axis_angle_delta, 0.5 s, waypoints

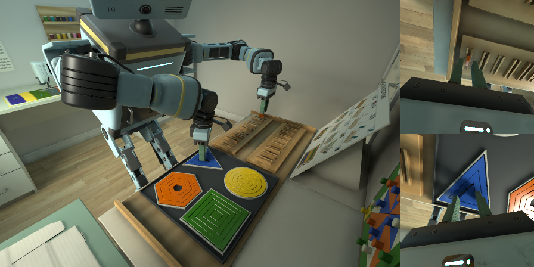R 440 -38 838, 1 0 -100, 51 -86 0, 36. L 466 415 866, 0 1 -100, 0 -100 -1, 20. Base. Camera 790 -460 1253, -56 65 -51, 76 65 -1

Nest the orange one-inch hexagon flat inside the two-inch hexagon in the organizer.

right position: 0.2 0.0 -0.5; rotation: 0.13 -0.02 0.99 0.2; gripper: 3.0
left position: 0.2 -0.1 -1.8; gripper: 0.0
